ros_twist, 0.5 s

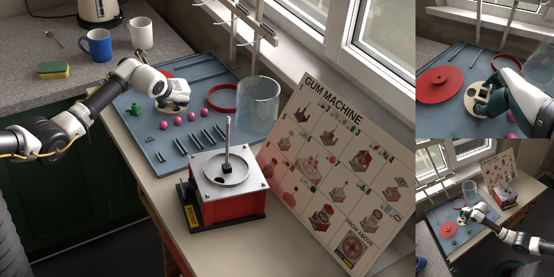R 720 -61 37, 12 46 -88, 97 -26 0, 32, tips 15 14 124, 15 79 125, 6 43 74, -10 40 66, -22 39 59. Base. Camera -37 -1048 969, 51 55 -66, 74 -68 0

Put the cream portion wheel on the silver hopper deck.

twist: {linear: {x: 0.000, y: 0.000, z: 0.000}, angular: {x: 0.00, y: 0.00, z: 0.00}}
gripper: {position: 0.022}
thumb: {thumb_x: -0.001, thumb_y: 0.015, thumb_z: 0.000}
index: {index_x: 0.000, index_y: -0.017, index_z: 0.000}
middle: {middle_x: 0.000, middle_y: 0.000, middle_z: 0.000}
ring: {ring_x: 0.000, ring_y: 0.000, ring_z: 0.000}
little: {little_x: 0.000, little_y: 0.000, little_z: 0.000}
cmd_vel: {linear: {x: 0.000, y: 0.000}, angular: {z: 0.000}}
